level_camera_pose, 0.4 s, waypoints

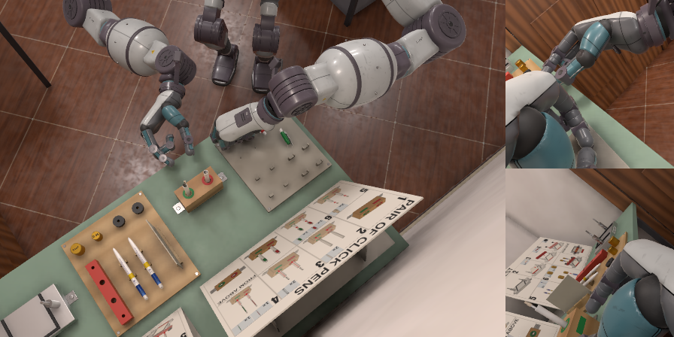R -173 986 395, 54 5 -84, -84 0 -54, 17, tips 21 32 154, 23 84 155, 9 54 93. L -41 1030 447, -5 100 -2, 95 5 30, 0, tips 24 -47 133, 28 -67 134, 8 -55 81. Base. Camera 1838, 0 94 34, 100 0 0
R457747349554505416416500446017t500500500i500500500m500500500 L490757362495600498595505530000t500500500i500500500m500500500 B500500500

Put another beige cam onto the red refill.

R457746349554505416416500446017i499500500m500501500 L482732343494600496595507530000t500498499i500502499
